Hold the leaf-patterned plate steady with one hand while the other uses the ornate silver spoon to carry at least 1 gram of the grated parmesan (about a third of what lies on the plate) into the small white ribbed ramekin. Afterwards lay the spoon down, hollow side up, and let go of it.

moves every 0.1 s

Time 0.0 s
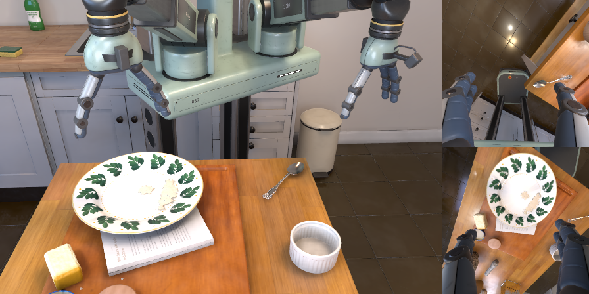C533 R458581396500600500583500555126t500425646i512574647m488574647e462530419 L580596438500600500417500445126t500575645i512426647m488426647e575543461

R501499500 L501499500
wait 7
L500500501
R500499501t500501500i500499500m500499500 Lt500499500i500501500m500501500
R499500502500501499500t500512500i500488500m500488500 L499500500500501500500t500488500i500512500m500512500
R497502503499502499500 L497501499500502500500i500512500m500512500
R493505505498504497500t500510499i500490499m500490499 L493503498500505500500t500489500i500511500m500511500
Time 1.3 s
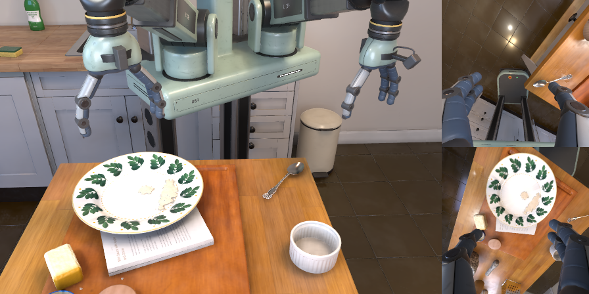C533 R458582397501600500584499554109t500436646i512562647m488562647e461531419 L580597438500600500416500446110t500564646i512437647m488437647e574543461

R487509507497507494500t500507499i500490499m500490499 L488506496501508500500t500493500i500511500m500511500
R482513510497509491500t500506500i500489500m500489500 L483508495501512499500t500494500i500511500m500511500
R478516512496512489500t500506500i500488500m500488500 L479510493501515499500t500495500i500511500m500511500
R476518513496513488500t500506500i500488500m500488500 L476512492502517499500t500494500i500511500m500511500
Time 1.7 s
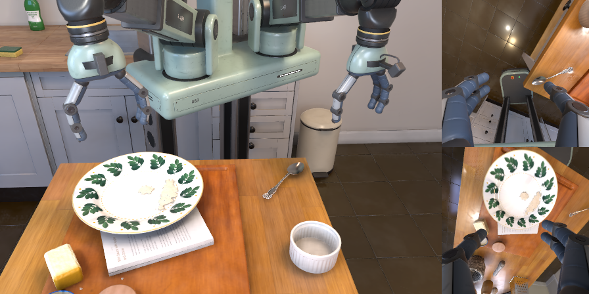C533 R451587400512599495589492544089t500444646i512550647m488550647e452535425 L573600436501600501409502459090t500557646i512450647m488450647e569545460

R474519514496514488500t500507500i500488500m500488500 L475513492502517499500t500493499i500511495m500511495
R474519514497513488500t500508500i500488500m500488500 L475513492502517499500t500492499i500511491m500511491
R474519514497513487500t500509500i500488500m500488500 L475513492501517500500t500491500i500513485m500513485
R475519515498513487500t500509500i500488500m500488500 L475513491502518500500t500491496i500511488m500511488
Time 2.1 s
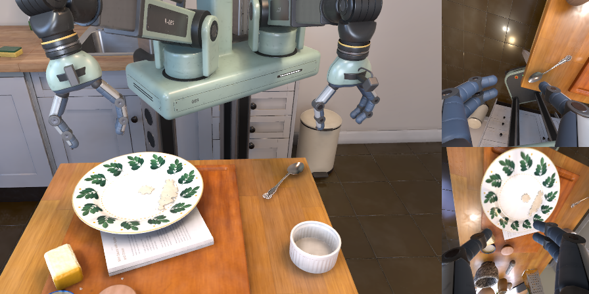C533 R442594405526596487593479530065t500453646i512536647m488536647e438543433 L564605433503600503402503479063t500547645i512466635m488466635e561549456

R475519515498513486500t500509500i500488500m500488500 L475513491502518500500t500491493i500511493m500511493
R475520514499513486500t500509500i500488500m500488500 L475513491502518500500t500491489i500510497m500510497
R474520514499513486500t500511500i500495500m500495500 L475513492502517500500t500488487i500506499m500506499
R475520514500513486500t500512500i500495500m500495500 L475513492502517500500t500490491i500504500m500504500
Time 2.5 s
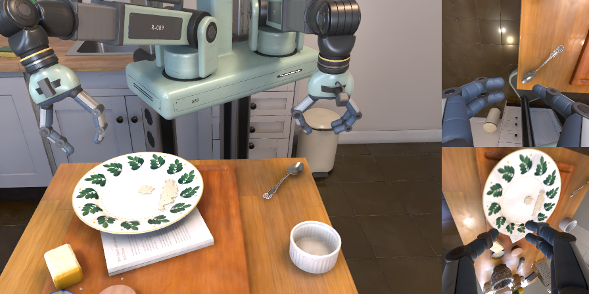C533 R434601410539590481592463515043t500465646i512524647m488524647e425551441 L555610430504600505400504501039t500533632i512476631m488476631e553553452

R475519514500512486500t500512500 L475513492502517500500t500492495i500502500m500502500
R475519514501512486500t500501500i500498500m500498500 L475513492502518500500t500494499
R475520514501512486500t500507498i500493498m500493498 L475513492502518500500t500495500
R475520515501511485500t500505500i500499500m500499500 L475513491502518500500t500495500
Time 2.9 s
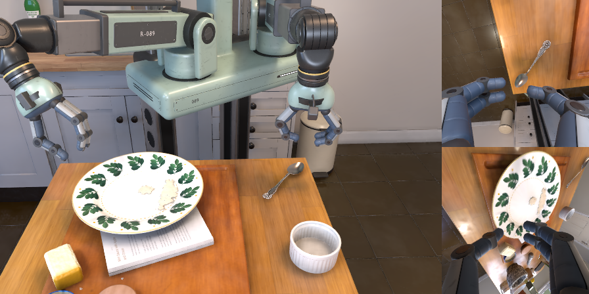C533 R425608415551582474585447501029t500473645i512520646m488520646e412561448 L546615427506600507403504523030t500525630i512478631m488478631e544558448

R475520514502511485500t500508498i500496499m500496499 L476513491502517500500t500497500
R475520514502510485500t500512497i500492498m500492498 L476514492503517501500
R476521514503510485500t500500501i500502501m500502501 L477516492503517501500
R478522514503510484500 L478517493503517501500
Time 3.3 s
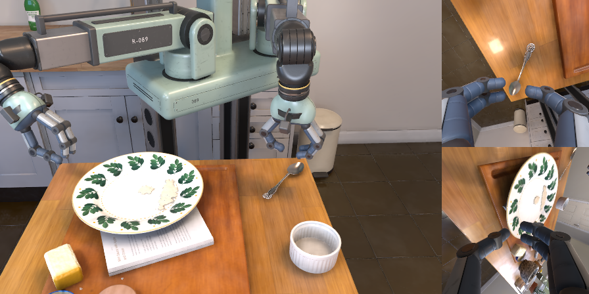C533 R416616419563572469573432490020t500481644i512517646m488517646e399572454 L537620424507599509410503543028t500523630i512478631m488478631e536562444

R480524513503510484500t500495502 L480519493502517501500
R486524510503509485500 L484520495502516501500
R494524507503507487500 L490520496502514501500
R502519504503505490500i500501500m500501500 L495517498502511500500
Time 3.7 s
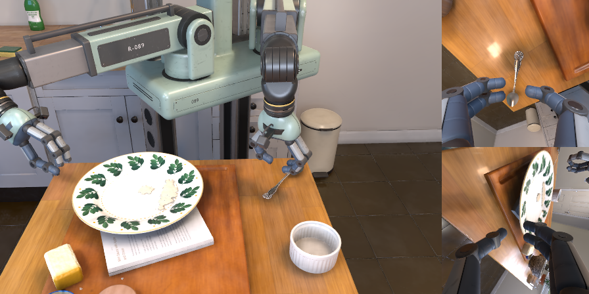C533 R412625423571560464557421480027t500477646i512521647m488521647e389584459 L531627423508599510420501559028t500523630i512478631m488478631e530568441

R505513501502503493500 L499512499501508500500
R505506500501502496500 L501507500
R503502500501501498500 L502503501500502501500
hold
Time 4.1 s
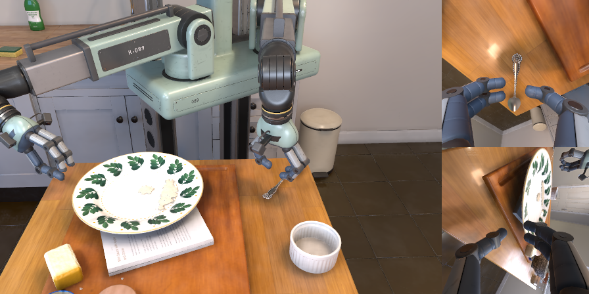C533 R413627423574557463553418478027t500477646i512522647m488522647e388589460 L531630423509599511423500564028t500523630i512478631m488478631e529571441

L501499500
L501499500500500500500
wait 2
R502498500
R502497500 L502498501
hold
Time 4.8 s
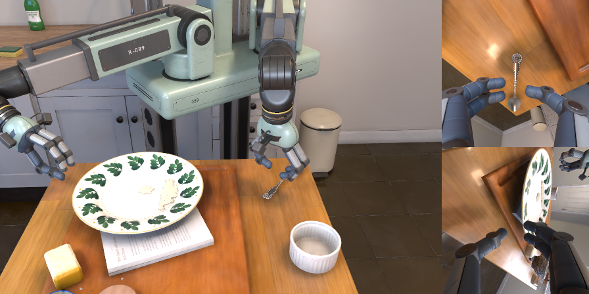C533 R413627423574557464553418478027t500477646i512522647m488522647e389589459 L531630423509599511423500564028t500523630i512478631m488478631e529571441

hold
hold
R506500499 L501504500
R511501497 L501509500
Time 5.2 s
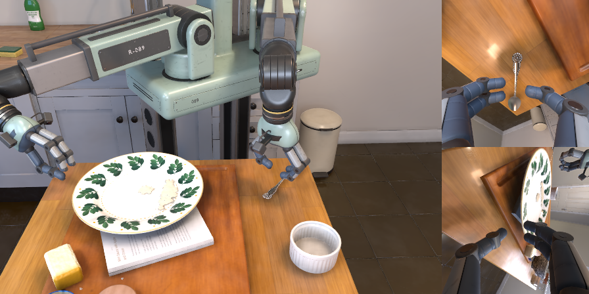C533 R414627422574557464553418478027t500477646i512522647m488522647e389589459 L531631423509599511423500564028t500523630i512478631m488478631e530571441

R519504495 L501519500
R524505493 L501525500
R525505492 L501527500
R523504492 L501523500
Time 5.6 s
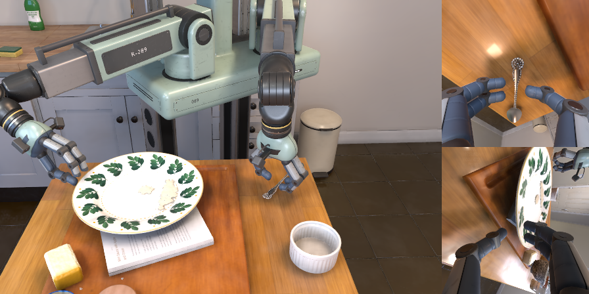C533 R421629420574557464553418478027t500477646i512522647m488522647e395591458 L531639423509599511423500564028t500523630i512478631m488478631e530578441

R519503494 L501517500
R515502496 L501512500
R510501498 L501506500
hold
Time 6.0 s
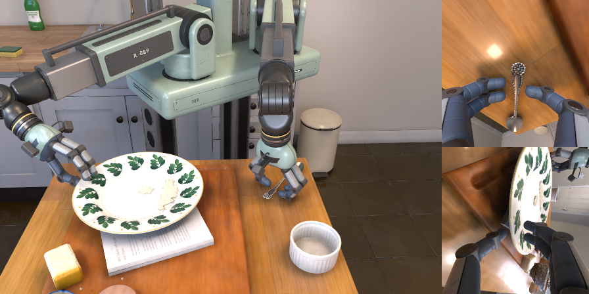C533 R426630418574557464553418478027t500477646i512522647m488522647e400592457 L532643422509599511423500564028t500523630i512478630m488478631e530582441

hold
hold
Rt500505500i500494500m500494500 Lt500496500i500504501m500505500
hold
Rt500505500i500494500m500494500 Lt500496500i500504501m500505500
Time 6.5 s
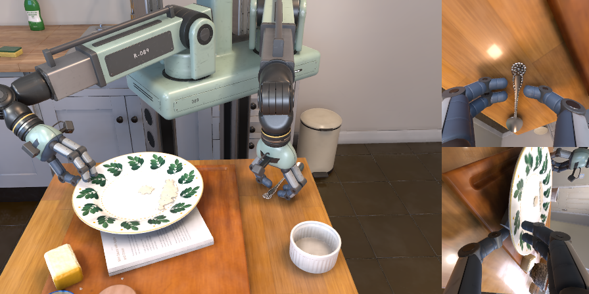C533 R426630418574557464553418478019t500481646i512517647m488517647e400592457 L532643422509599510423500564021t500520630i512481630m488482631e530582441

Rt500505500i500494500m500494500 Lt500497500i500504501m500505500
Rt500505500i500494500m500494500 Lt500497500i500504501m500505500
Rt500505500i500494500m500494500 Lt500497500i500504501m500505500
Rt500505500i500494500m500494500 Lt500496500i500504501m500505500
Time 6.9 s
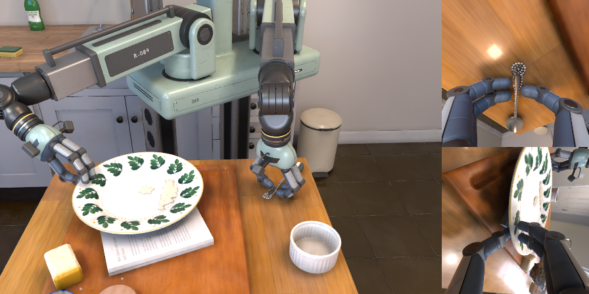C533 R426630418574557464553418478007t500487646i512511647m488511647e400592457 L532643422509599510423500564013t500517630i512486630m488487631e530582441

Rt500505500i500494500m500494500 Lt500496500i500504501m500505500
Rt500501499i500496499m500496499 Lt500496500i500505501m500505500
Rt500508496i500494497m500494497 Lt500496500i500505501m500505500
Rt500519490i500487493m500487493 Lt500500499i500500501m500505499
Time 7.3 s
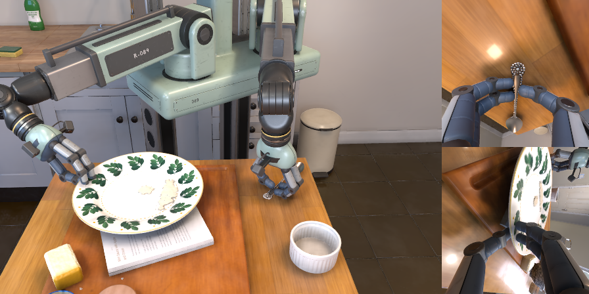C533 R426630418574557464553418478002t500488645i512507647m488507647e400592457 L532643422509599510423500564005t500513630i512489631m488492631e530582441

Rt500528484i500480489m500480489 Lt500497497i500502498m500502498
Li500502498
Lt500496498i500503499m500502499
Rm500480490
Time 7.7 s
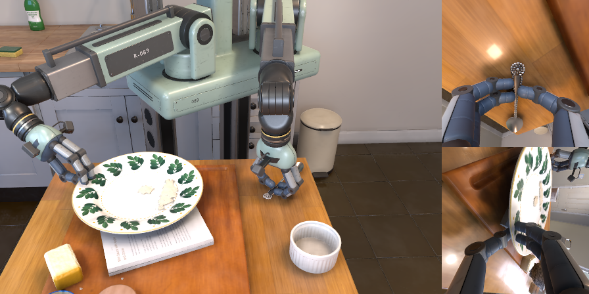C533 R426630418574557463552418478000t500490645i512506646m488507646e400592457 L531643422509599510423500564003t500512628i512490630m488493630e530582441

hold
Lt500498500
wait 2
L501496501
L501490501500501500500
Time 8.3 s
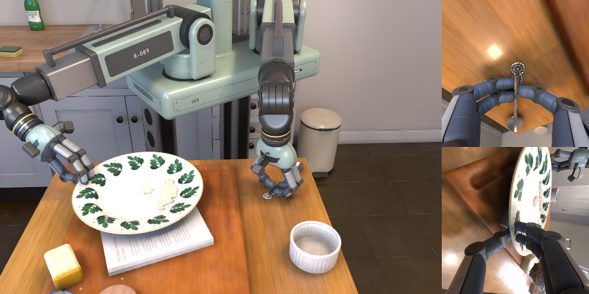C533 R426630418574557463552418478000t500490645i512506646m488507646e400592457 L531643422509599511423500564003t500512629i512490630m488493630e530582441

L501482501500505502500
L500476500499509504500
L500475501498514507500
L499479501497518509500
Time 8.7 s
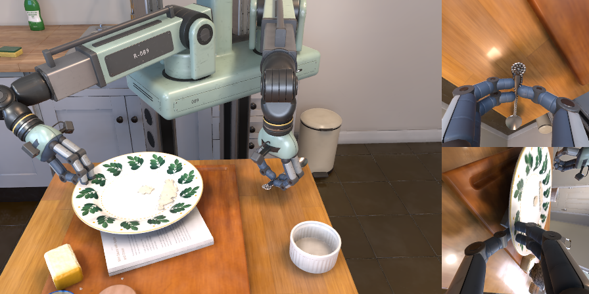C533 R426630418574557463552418478000t500490645i512506646m488506646e400592457 L531636422506599509429498571002t500512629i512491630m488493631e531576442

L498483501497520510500
L497486501496520510500
L496486501496520509500
L495486501495520509500
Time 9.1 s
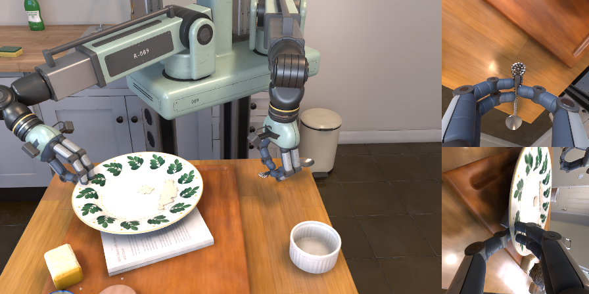C533 R426630418574557463552418478000t500490645i512506646m488506646e400592457 L530630423495600504449494586002t500512629i512491630m488493631e535571445

L493486501495520509500
L492487502494520509500t500497499i500503499m500503498
L490487502493520508500
L488488502493520508500
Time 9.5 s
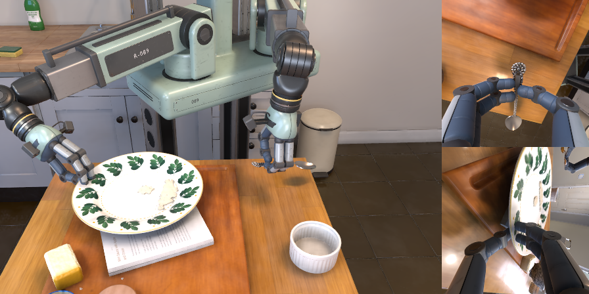C533 R426630418574557463552418478000t500490645i512506646m488506646e400592457 L526626423485599500473496596002t500512630i512491630m488494631e537568448

L486489502492520508500
L484490502492520508500
L483491502491520507500
L480492503491519507500
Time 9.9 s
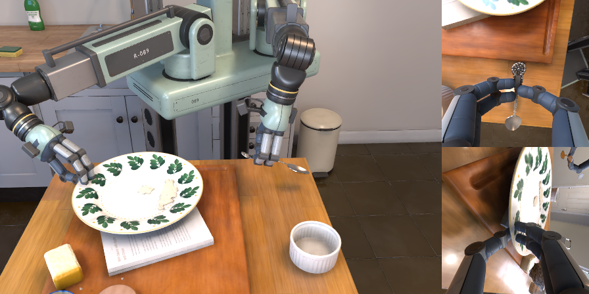C533 R426630418574557463552418478000t500490645i512506646m488506646e400592457 L520622423476597495497504600002t500512630i512491630m488494631e537566451

L478494503490519507500
L476495503490519507500
L473496503490519506500
L470496503489519506500
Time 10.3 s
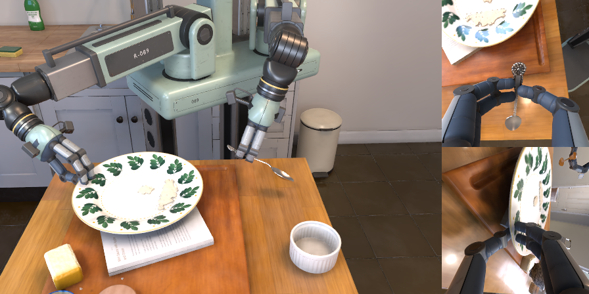C533 R426630418574557463552418478000t500490645i512506646m488506646e400592457 L511621424466594490520517597002t500512630i512491630m488494631e535566455

L466496504488519506500
L463496504488518506500
L456496505488518505500
L451496505488517505500
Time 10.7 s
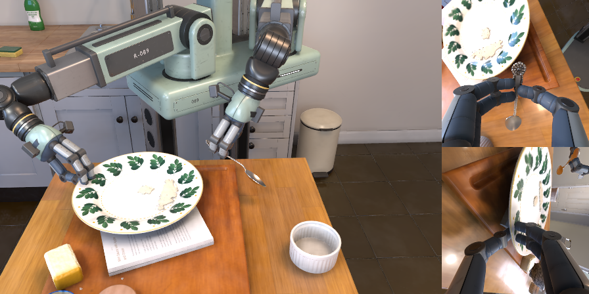C533 R426630418574557463552418478000t500490645i512506646m488506646e400592457 L498620426457589486539532586002t500512630i512491630m488494631e528567459

L444496506488516505500
L441496506488515505500
L438495506489513504500
L437494506491511503500
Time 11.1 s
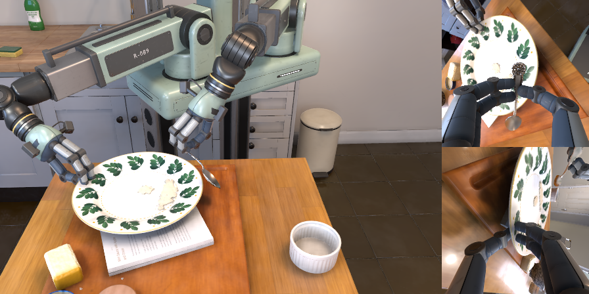C533 R426630418574557463552418478000t500490645i512506646m488506646e400592457 L477618428450585482552546572002t500512630i512491630m488494631e515569462

L437494506493508502500
L437494506494507502500
L437494505494505502500
L439495505495505502500
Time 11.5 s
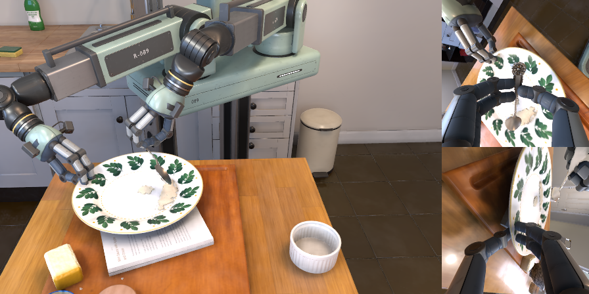C533 R426630418574557463552418478000t500490645i512506646m488506646e400592457 L454617430446582480557553563002t500512630i512491630m488494631e497568464

L448500505
L459505504498503501500
R501498500 L476510503
L490511501499501501500
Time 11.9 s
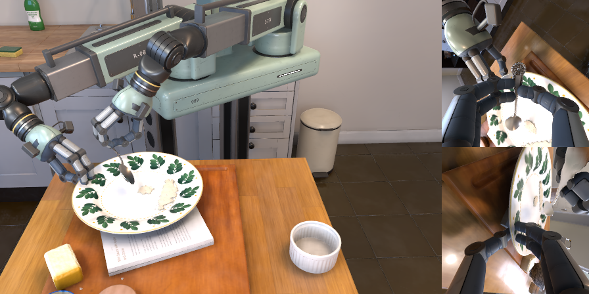C533 R426630418574557463552418478000t500490645i512506646m488506646e400592457 L437618431445581480559555559002t500512630i512491630m488494631e484570465

L499508501
hold
hold
hold
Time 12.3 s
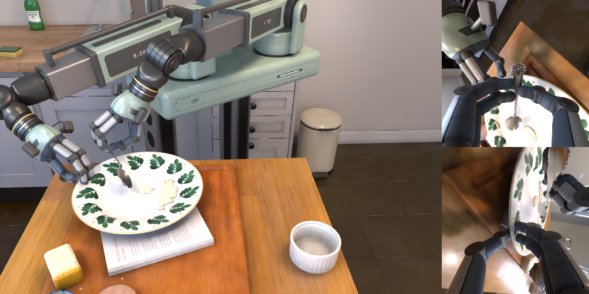C533 R426630418574557463552418478000t500490645i512506646m488506646e400592457 L437620431444580480559556559002t500512630i512491630m488494631e484572465

L501499500
hold
Rt500527484i500482491 L502501500500501499500
L503504500500502497500
L505509500501503495500
L505514500502503493500
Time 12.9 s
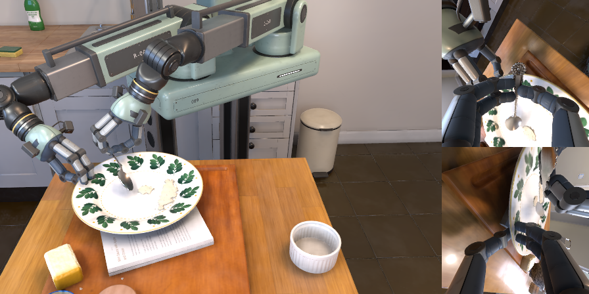C533 R426630418574557463552418478000t500490645i512506646m488507646e400592457 L438623431447583482562553557002t500512630i512491630m488494631e483573464

L506514501502504494500
L508510502502504496500
L511505503501504499500
L514502504500505500500
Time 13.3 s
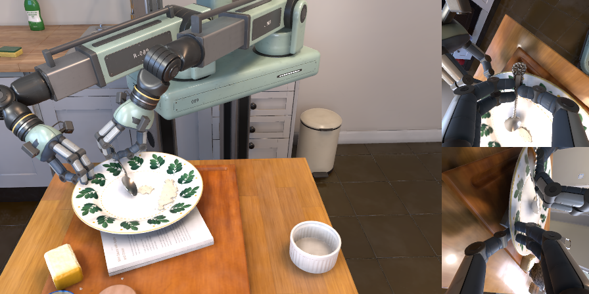C533 R426630418574557463552418478000t500490645i512506646m488507646e400592457 L440626432450585485567549555002t500512630i512492630m488494631e483575463

L519500505500508500500
L525500506500512500500
L530499506500514500500
L533499506500515500500
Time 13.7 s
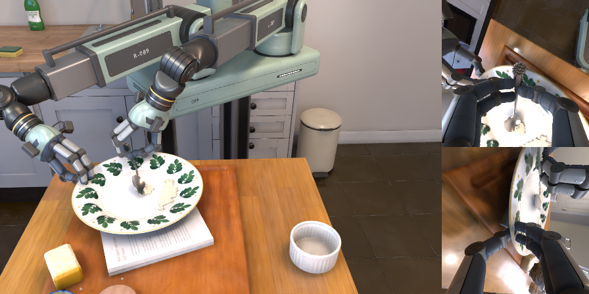C533 R426630418574557463552418478000t500490645i512506646m488507646e400592457 L449627434448585492575549545002t500512630i512492630m488494630e491575462

L531499503501512500500
L525499500
L516499497501499500500
L509499495500490500500
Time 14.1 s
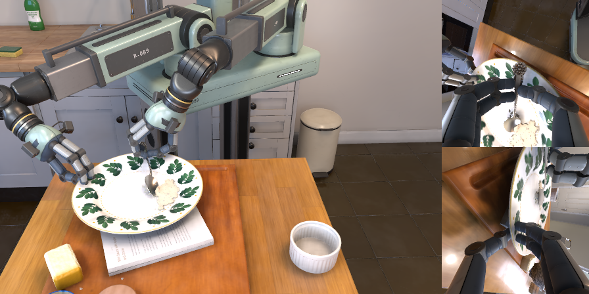C533 R426630418574557463552418478000t500490645i512506646m488507646e400592457 L457627434448585496577549541002t500512630i512492630m488494630e498575459

L509499495500487500500m500503498
L517499498
L523499499t500496498
L525499501499500500500
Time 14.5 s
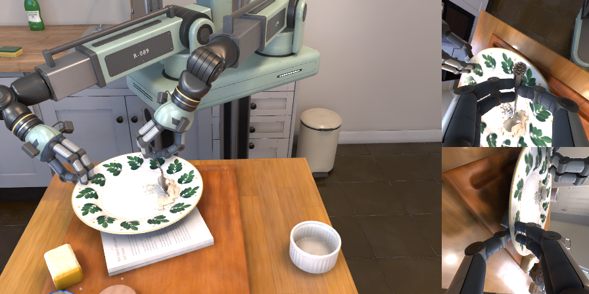C533 R426630418574557463552418478000t500490645i512506646m488507646e400592457 L462627433449585491573549548002t500512630i512492630m488494630e502575462

L522499501498502498500
L518499501498505494500
L513500500498505488500
L507502499499504482500
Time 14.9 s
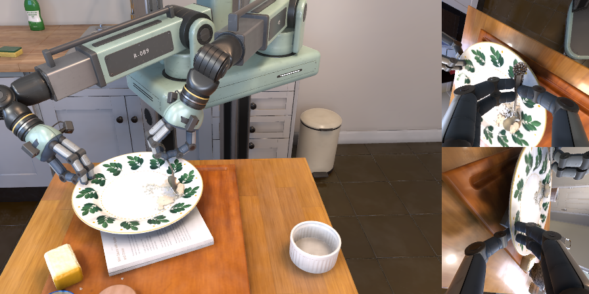C533 R426630418574557463552418478000t500490645i512506646m488507646e400592457 L468627433456589491579543543002t500512630i512492630m488493631e505574462

L501503499500502478500
L498504500501501477500i500501500
L497500500503500477500
L496493501505498478500
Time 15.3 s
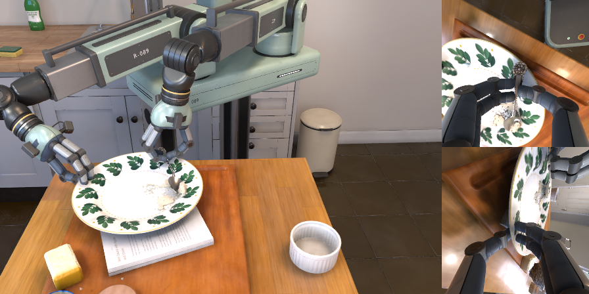C533 R426630418574557463552418478000t500490645i512506646m488507646e400592457 L468628433482598493589519542002t500512630i512492630m488493631e492571460

L496486501506497481500
L496485501505497486500
L498488501504498491500
hold
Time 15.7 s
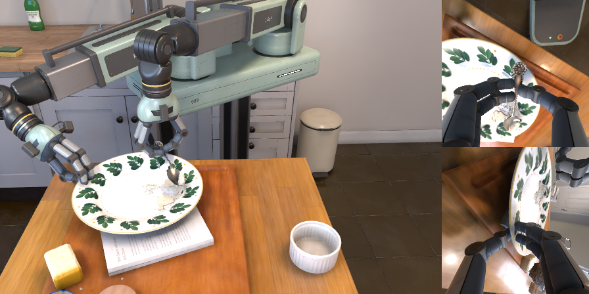C533 R426630418574557463552418478000t500490645i512506646m488507646e400592457 L467624433499600498589502546002t500512630i512492630m488493631e481566456

hold
hold
hold
hold
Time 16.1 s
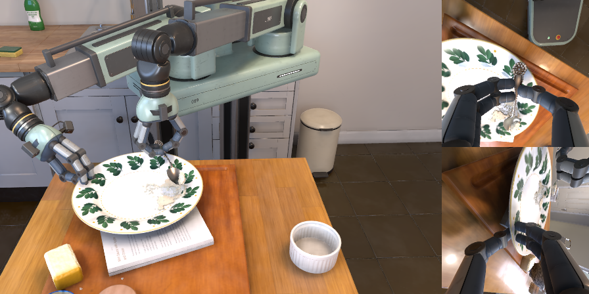C533 R426630418574557463552418478000t500490645i512506646m488507646e400592457 L467624433500600499589501546002t500512630i512492630m488493631e480565456

L504499497499500501500
L509498494499499501500
L518498489499498502500
L527497484499497503500
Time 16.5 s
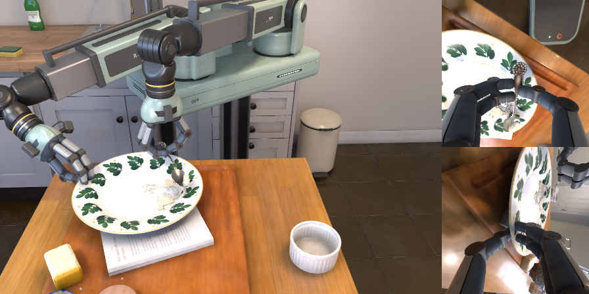C533 R426630418574557463552418478000t500490645i512506646m488507646e400592457 L470624431498600498588503547002t500512630i512492630m488493631e482565454

L538496477498496505500
L545495472498495506500
L550495468497495506500
L552495467498495506500
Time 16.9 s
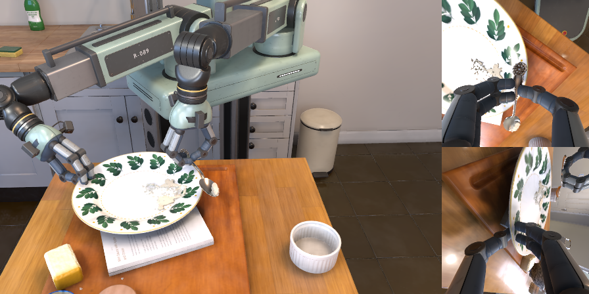C533 R426630418574557463552418478000t500490645i512506646m488507646e400592457 L485622421491600495585510552002t500512630i512492630m488493631e497564448

L553496466497495506500
L553495466497494506500
L553495466497494506500
L552495467498494507500
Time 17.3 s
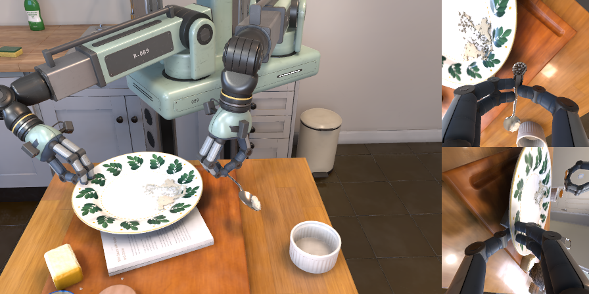C533 R426630418574557463552418478000t500490645i512506646m488507646e400592457 L503621408484598492580518557002t500512630i512492630m488493631e516564439

L552496467498495507500
L550496469498495506500
Rt500527483i500483492 L545496472498496505500
L537496477499496504500
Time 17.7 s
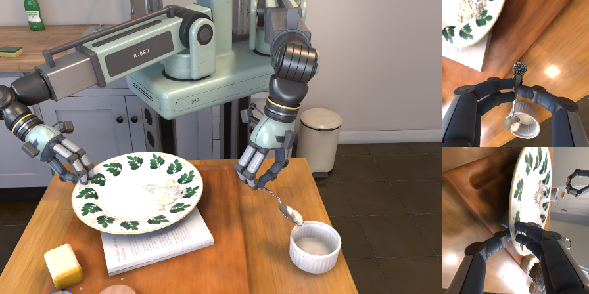C533 R426630418574557463552418478000t500490645i512506646m488507646e400592457 L520620397477597489575525561002t500512630i512492630m488493631e534563430

L527497484499497503500
L518498490499498502500
L510499495
L505499498
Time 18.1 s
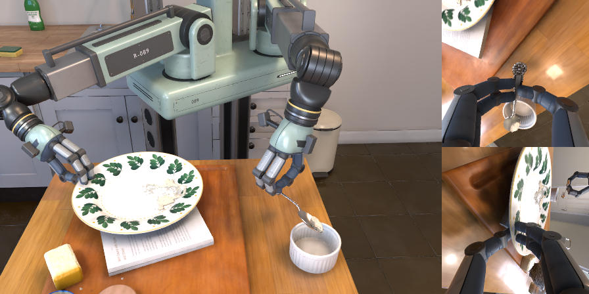C533 R426630418574557463552418478000t500490645i512506646m488507646e400592457 L525620393475596488573527563002t500512630i512492630m488493631e541563426

hold
hold
hold
hold
L501498500500499504500
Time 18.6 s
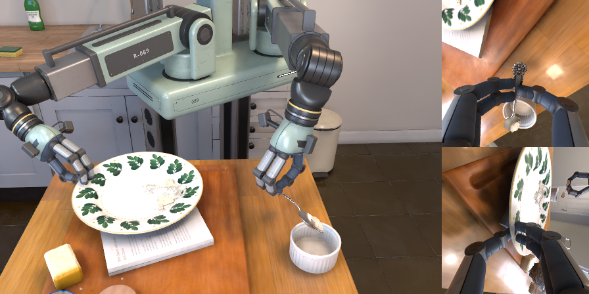C533 R426630418574557463552418478000t500490645i512506646m488507646e400592457 L525620393475596488573527563002t500512630i512492630m488493631e542563426

L502496499501497508500
L502494497501494514500
L503493496501492518500
L503493495501491520500
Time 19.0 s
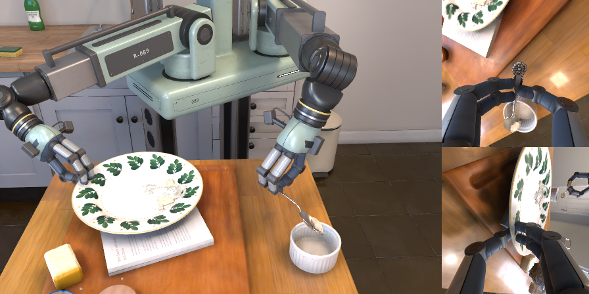C533 R426630418574557463552418478000t500490645i512506646m488507646e400592457 L525618392463592487565536567002t500512630i512492630m488493631e548564425

L503493495501491521500
L503493496500491522500
L504494497499491522500
L506495498497492522500
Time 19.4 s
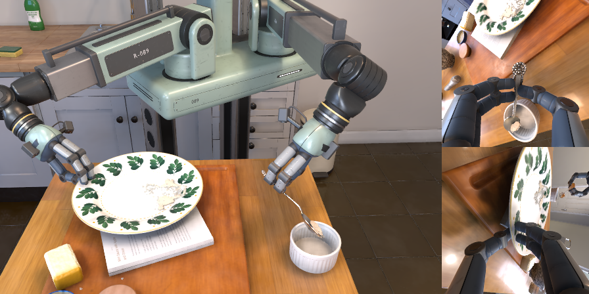C533 R426630418574557463552418478000t500490645i512506646m488507646e400592457 L525616390442580482546550574002t500512630i512492630m488493631e559569426

L507497498495492521500
L507498499494492521500
L507498500494491521500
L507499500493491521500
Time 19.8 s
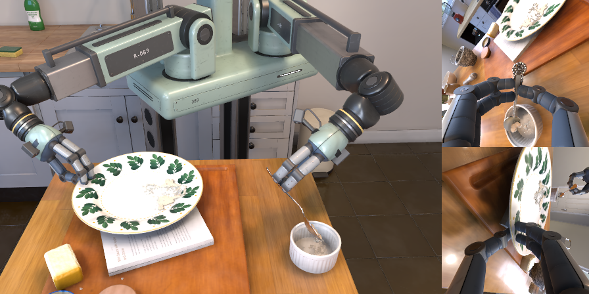C533 R426630418574557463552418478000t500490645i512506646m488507646e400592457 L527615389426561472524563574002t500512630i512492630m488493631e568577432

L507499500492491520500
L507501501491491519500
L507501503491491519500
L507502503490491519500
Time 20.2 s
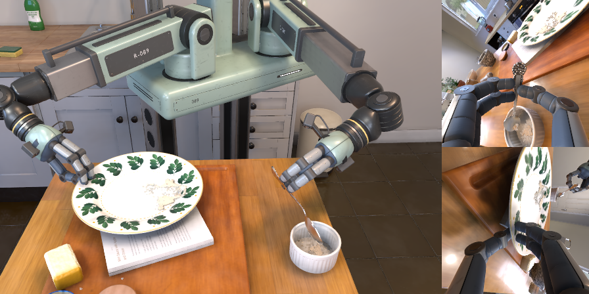C533 R426630418574557463552418478000t500490645i512506646m488507646e400592457 L529614389418539458499573569002t500512630i512491630m488493631e574589439

L507502503490491518500
L506502503491492515500
L504501503493494512500
hold
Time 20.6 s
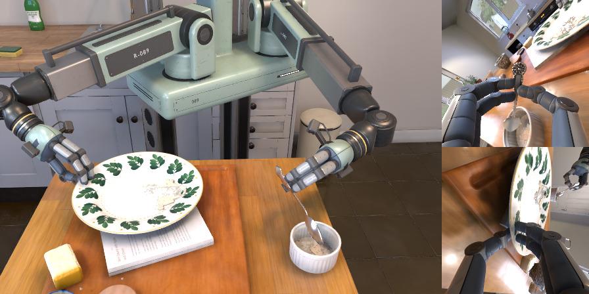C533 R426630418574557463552418478000t500490645i512506646m488507646e400592457 L531614390417517447478577559002t500512630i512491630m488493631e576600446

hold
hold
hold
hold
